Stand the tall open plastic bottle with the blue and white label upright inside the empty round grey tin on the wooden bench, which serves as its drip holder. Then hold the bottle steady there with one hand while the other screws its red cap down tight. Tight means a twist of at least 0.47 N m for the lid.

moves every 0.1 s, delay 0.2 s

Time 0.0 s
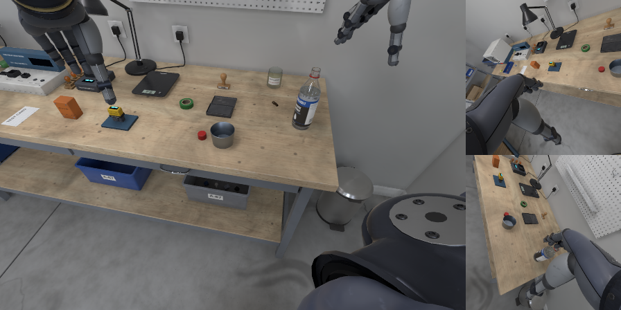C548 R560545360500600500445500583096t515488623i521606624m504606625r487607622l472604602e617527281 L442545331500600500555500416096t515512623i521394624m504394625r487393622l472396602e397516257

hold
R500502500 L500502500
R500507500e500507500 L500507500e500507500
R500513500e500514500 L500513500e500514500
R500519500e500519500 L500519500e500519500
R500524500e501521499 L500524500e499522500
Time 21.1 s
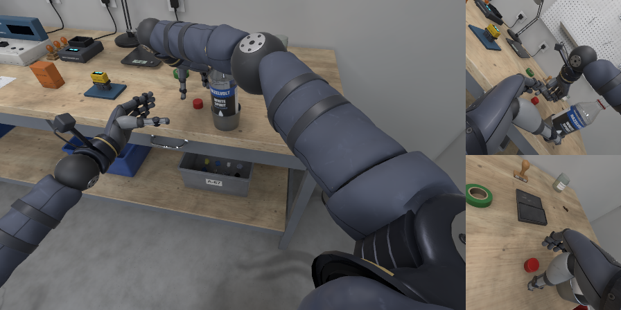C548 R465600409500600500571500571075t515503626i521592625m504592625r488594622l472595607e507542336 L449582362586500551551500414096t515512623i521394624m504394625r487393622l472396602e391593243

R501515501t500510500i500495500m500495500r500495500l500495500
R501512500t500503500m500499500r500495500l500498500
Rt500511500i500490500m500495500r500498500
Rt500501500i500499500m500499500
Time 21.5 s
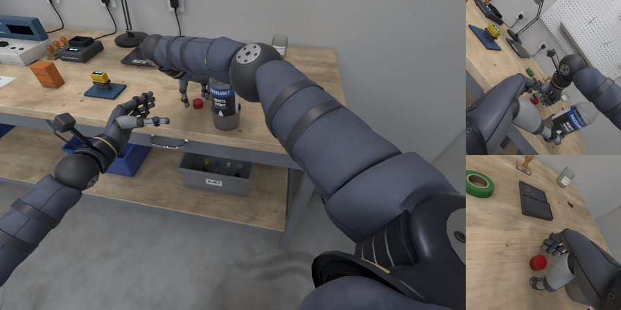C548 R465608409500600500571500571057t515510624i521582625m504582625r488582621l472584609e506546336 L449582362586500551551500414096t515512623i521394624m504394625r487393622l472396602e391593243

R500500500t501513499i500494500m500496500
R500500500t500498500i500504500m500501500
Rt500502500i500496500m500496500r500496500l500496500
Rt499503500i500495500m500495500r500495500
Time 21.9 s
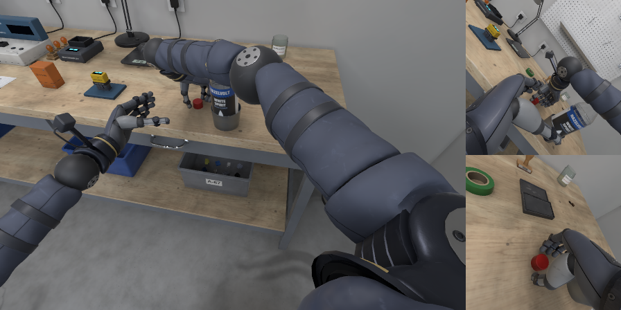C548 R466609409500600500571500571047t515516624i521577625m504579625r488580621l472582609e506547336 L449582362586500551551500414096t515512623i521394624m504394625r487393622l472396602e391593243

Rt500504500i500495500m500495500r500495500l500496500
Rt500504500i500495500m500495500r500495500l500496500
Rt500503500i500495500m500495500r500495500l500496500
Rt500503500i500495500m500495500r500495500l500496500
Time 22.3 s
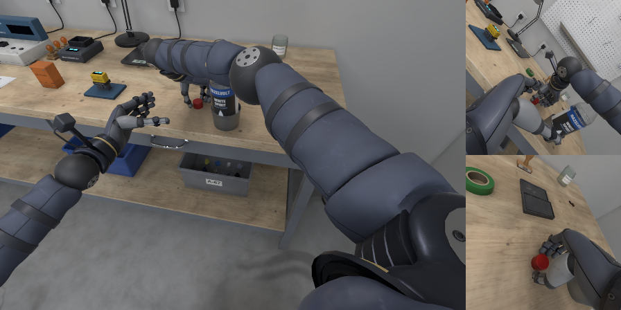C548 R465609409500600500571500571038t515521624i521572625m504574625r488576622l473578609e506547336 L449582362586500551551500414096t515512623i521394624m504394625r487393622l472396602e391593243

Rt500504500i500495500m500495500r500495500l500495500
Rt500499500i500499500m500495500r500495500
Rm500495500r500495500l500495500
Rt500507499i500496499m500499500r500493500l500492500
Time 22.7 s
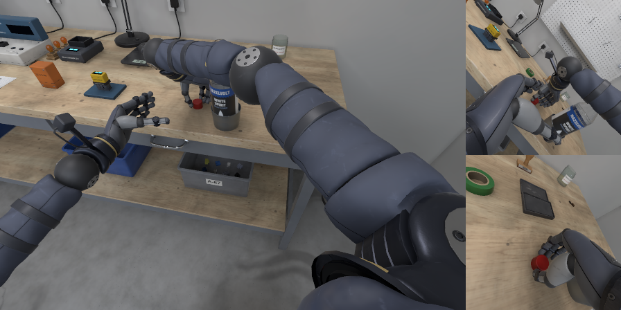C548 R466609409500600500571500571031t515523624i521567626m504569625r488570622l473573609e506547336 L449582362586500551551500414096t515512623i521394624m504394625r487393622l472396602e391593243

Rt501520495i499490497m500498498r500495500
Rt501521495
R500498500t502521494i499489497m500495498
R500489500t502520494i499487496m501494498
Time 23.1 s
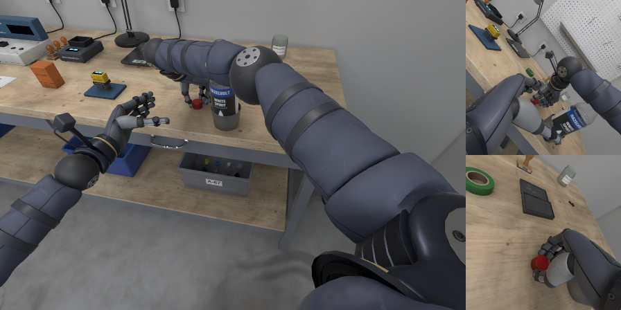C548 R466609409500600500571500571028t515524624i521566625m504567626r488563622l473565609e506547336 L449582362586500551551500414096t515512623i521394624m504394625r487393622l472396602e391593243

R500477500t502521494i500485496m501492498l500499500
R500466499500499500500
R500459496500496500500t503522494
R499457490500487500500t503523493e527465505
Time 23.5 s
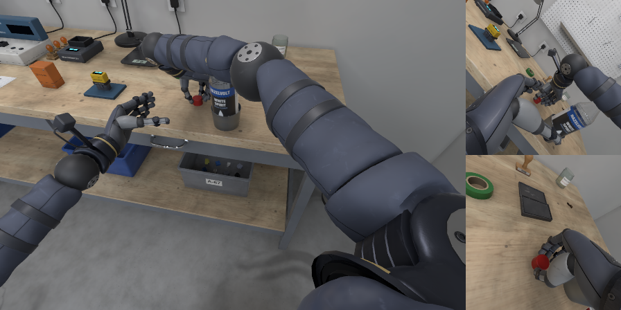C548 R466605409500600500571500571027t515526624i521567625m504568625r488562621l473564609e507545336 L449582362586500551551500414096t515512623i521394624m504394625r487393622l472396602e391593243

R498460483500478500500i498485495e539460505
R498464479500474500500t503524492i498484495m500492497
R497468477499472500500
R496470477499471500500t503526491i499483494m500491497
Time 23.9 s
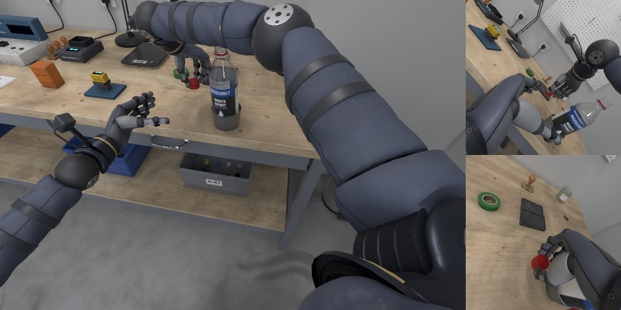C548 R465587405500600500556500583027t515526624i522566626m504568625r488562621l473563609e517531338 L449582362586500551551500414096t515512623i521394624m504394625r487393622l472396602e391593243

R497470477500470500500t503527491i499482494
R498470478500470500500t504528490i499481494e534484497
R499471479499471500500m501490497e530487496
R500472481499472500500e529493496
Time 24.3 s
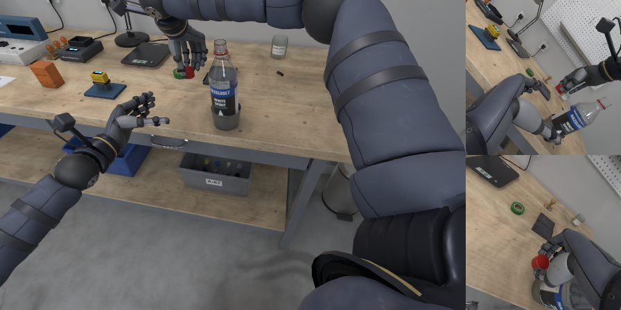C548 R464573395500600500516500599026t515526624i521566626m504568625r488562621l473563609e534521338 L449582362586500551551500414096t515512623i521394624m504394625r487393622l472396602e391593243

R502474484500471500500t503528490e528498497
R505475487500471500500e527500497
R507476489499471500500e524502498 L501499501
R509478490499471500500 L507499503
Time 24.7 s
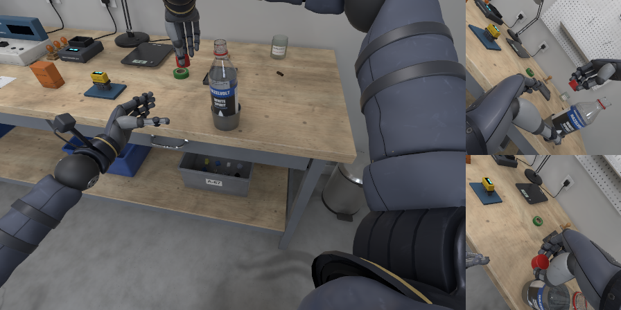C548 R464561387500600500472500596026t516526624i521567626m504568626r488562621l473563609e547517337 L449582362586500551551500414096t515512623i521394624m504394625r487393622l472396602e391593243

R511480493500471500500 L513500506
R514482496500471500500 L518501510
R515483499500471500500 L522500513
R518485501500471499500 L526499514
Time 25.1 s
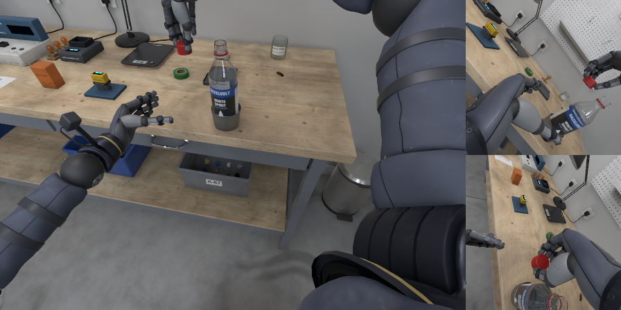C548 R467551383500600500433500575026t516526624i521567626m504568626r488562621l473563609e557520336 L452582364586500551551500414096t515512623i521394624m504394625r487393622l472396602e393595245

R520486502500471499500 L528500514
R521487504500470500500e500504501 L525500513
R522488505500470500500 L522500512
R522488505500471499500 L517499509
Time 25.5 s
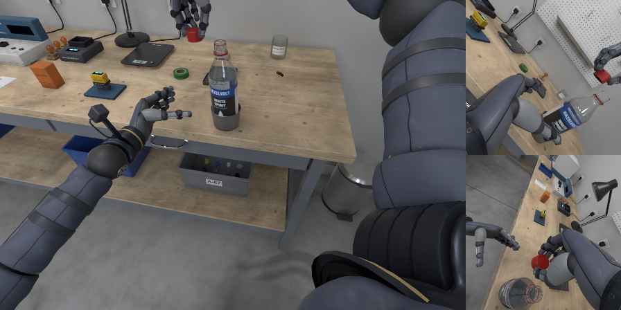C548 R475544383500600500408500539026t516526624i521567626m504568626r488562621l473563609e561524336 L462582369586500551551500414096t515512623i521394624m504394625r487393622l472396602e403597252

R520488505500472499500 L512499506
R518489505500474499500 L505500503
R516491503500478499500
R512494502500483500500
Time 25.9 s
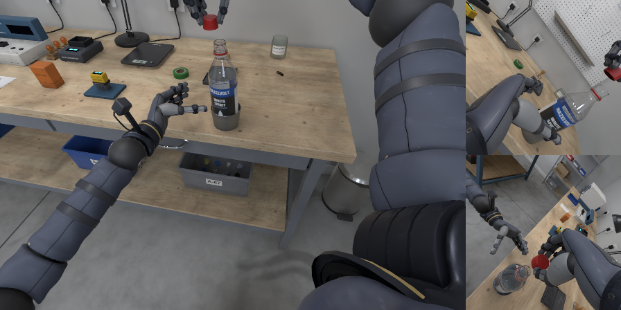C548 R484538385500600500400500496026t516526624i521567626m504568626r488562621l473563609e556524337 L470582374586500551551500414096t515512623i521394624m504394625r487393622l472396602e410598256

R509495502500488500500
R506497501500493499500
hold
hold
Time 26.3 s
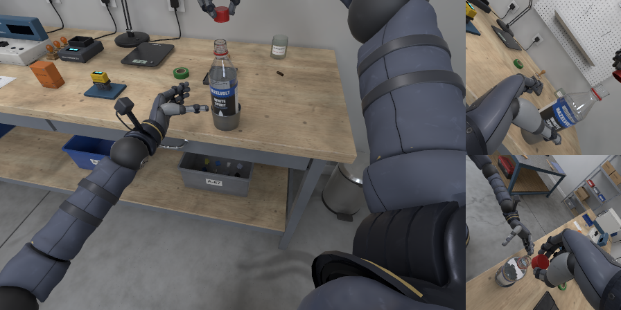C548 R490535387499600500405499469026t516526624i521567626m504568626r488562621l473563609e549522338 L470582374586500551551500414096t515512623i521394624m504394625r487393622l472396602e411599257

hold
L508499504t500496501i500505501m500505500r500505500l500503502
L516499509
L523499513i500506501m500505500r500505500l500503502e519495513
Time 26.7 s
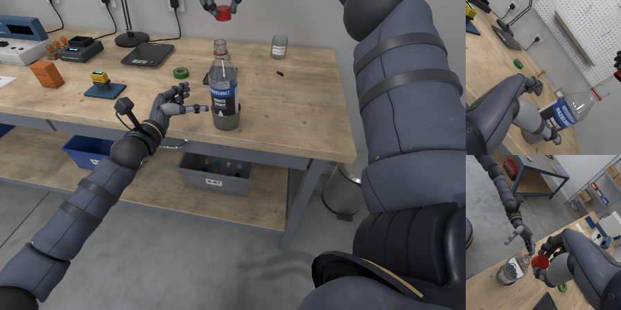C548 R491535387500600500406500467026t516526624i521567626m504568626r488562621l473563609e547522338 L470582374586500551551500414096t515512623i521394624m504394625r487393622l472396602e411599257

L526499514t500496501i500502500m500501500r500504500l500503502e520492515
R500500500 L526498514t500488502i500505501m500502500e521491516
L524498514t500495501i500501500m500501500e521491515
L520498512t500491501i500505501m500503500e518491512
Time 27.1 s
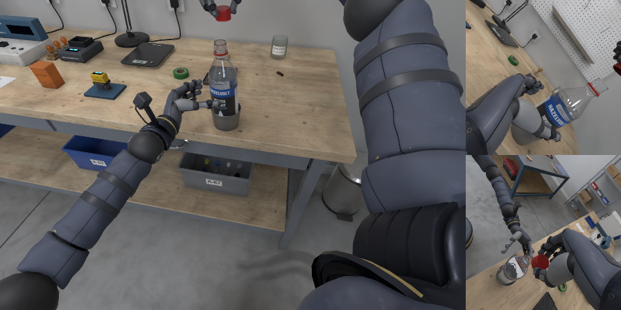C548 R491535387500600500405500467026t516526624i521567626m504568626r488562621l473563609e547522338 L479582379586500551551500414093t515508624i521401625m504399625r488399622l472399604e418597262

L515499508t500505499i500498500m500501500e513493509
Rt502527491i499480493m501490496 L508499504m500501500e507496504
Li500497499e503499501
hold
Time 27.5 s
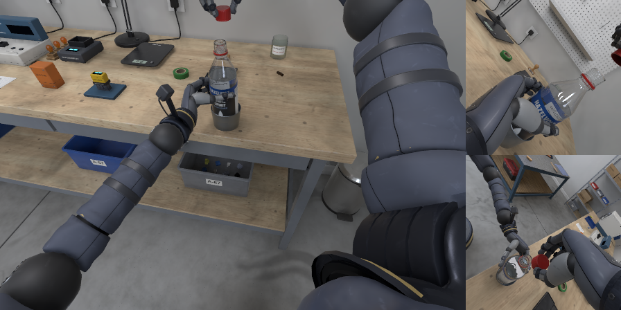C548 R491535387500600500405500467026t516526624i521567626m504568626r488562621l473563609e547522338 L488581384586500551551500414082t515499626i521404626m504401625r488401622l472401605e426593267

hold
Lt500497500i500503500m500504500r500504500l500501501
Lt500496500i500505500m500505500r500505500l500502501
Li500505500m500505500r500505500l501503501
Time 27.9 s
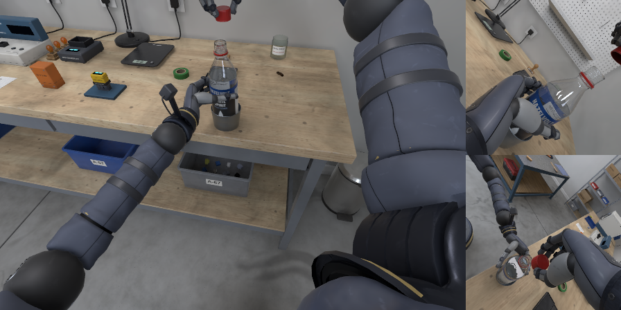C548 R491535387500600500405500467026t515526624i522566626m504568625r488562621l473563609e548522338 L489581385586500551551500414089t515505625i521401625m504401625r488401622l472401605e427593268

Lt500497500i500505500m500505500r500505500l501505502
Lt500497500i500505500m500505500r500505500l500505502
Lt500497500i500505500m500505500r500505500l500506502
Lt500497500i500505500m500505500r499500500l499506501
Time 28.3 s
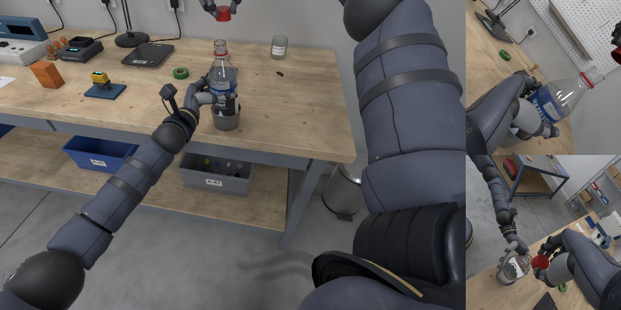C548 R491535387500600500405500467026t515526624i522566626m504568625r488562621l473563609e547522338 L489581384586500551551500414079t515501625i521407625m504407625r488407622l473406607e427593268

Lt500497500i500505500m500505500r500499500l500504500
Lt500502500i500505500m500505500l499496499
Lt500501500i500505500m500499500
Lt501493501i500502500m500501500r500501500
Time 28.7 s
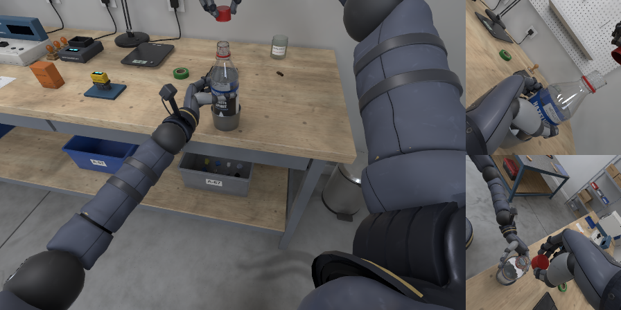C548 R491535387500600500405500467026t515526624i522566626m504568625r488562621l473563609e547522338 L489581385586501551551500414071t515499625i521413625m504412625r487409622l473415610e427593268

Rt504528490 Lt501478500i500507500m500504499r500503500
Lt502467498i500514499m500508499r500504500l500501500
Lt502467497i500517499m500509499r500504500
R500500500 Li500518498m500511498r500505500
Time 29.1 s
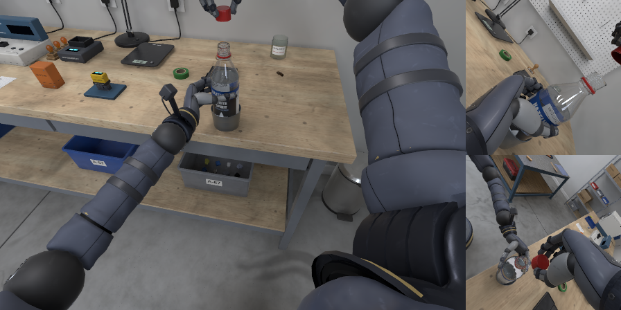C548 R491535387500600500405500467026t515526624i522566626m504568625r488562621l473563609e547522338 L489581384586500551551500414069t514498625i521414625m504413625r488409622l472410609e427593268

R500503500 L500499501t502470496i500519498l500502500
R500508500 L501499501499500501500m500511499r500505500e497494503
R500511500 L502500502498500501500t502470496e495490505
R500513500 L502500503498500502500r500505500l500502500
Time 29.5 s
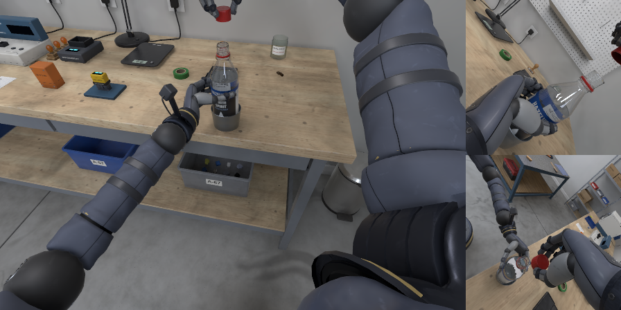C548 R491536387500600500405500467026t515526624i522566626m504568625r488562621l473563609e548522338 L489582385586500551551500414063t515493625i521416625m504415625r487413622l472412609e427593268

R501514500 L502501503497500502500
R501513500e510505499 L502501502497500501500
R500510500 L501500501498500501500e496490504
R500507499 L501500501499500501500t501472496l500501500e496490504
